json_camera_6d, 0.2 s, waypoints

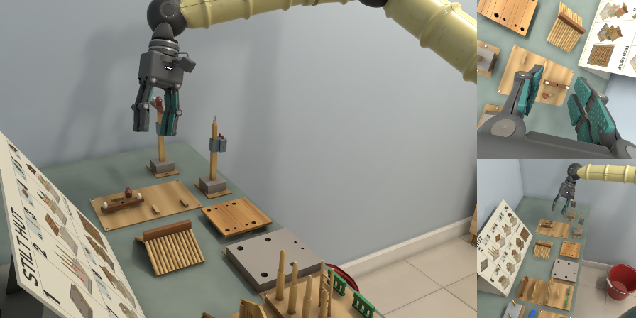R -173 -70 950, -11 99 -4, -78 -11 -62, 50. Camera 519, 2 -91 -42
{"arm": {"position": [-0.173, -0.070, 0.950], "rotation": [0.615, 0.036, -0.788, -0.781, -0.106, -0.615], "gripper": 0.050}}

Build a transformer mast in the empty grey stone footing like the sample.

{"arm": {"position": [-0.190, -0.053, 0.949], "rotation": [0.363, 0.049, -0.930, -0.915, -0.168, -0.366], "gripper": 0.050}}
